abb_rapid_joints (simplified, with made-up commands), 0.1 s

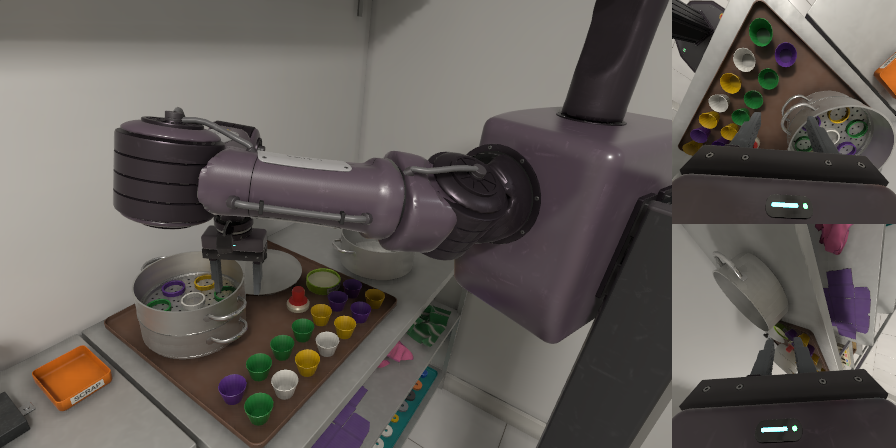R joints -49 34 36 125 -55 6 154, 359 -280 151, 62 58 -53, -71 12 -70, 28. L joints 119 70 -125 109 -79 6 92, 424 362 207, 0 0 -100, 57 82 0, 65. Torso joints 847. Base. Camera -195 572 676, 73 -51 -45, -55 -83 6
T_ROB_R: MoveAbsJ [-48.5,33.5,35.6,124.8,-54.6,6.2,154.1], v10, fine, tool0;
T_ROB_R: g_MoveTo 27.6;
T_ROB_L: MoveAbsJ [118.5,70.2,-125.4,109.4,-79.2,6.0,92.0], v10, fine, tool0;
T_ROB_L: g_MoveTo 65.0;
Set_torso [846.9];
Set_base [0.0,0.0,0.0];

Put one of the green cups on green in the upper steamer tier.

T_ROB_R: MoveAbsJ [-48.4,33.6,35.5,124.8,-54.6,6.1,154.3], v10, fine, tool0;
T_ROB_L: MoveAbsJ [113.5,74.5,-126.7,115.6,-75.1,-0.4,94.7], v400, fine, tool0;
Set_base [-0.1,0.0,0.0];
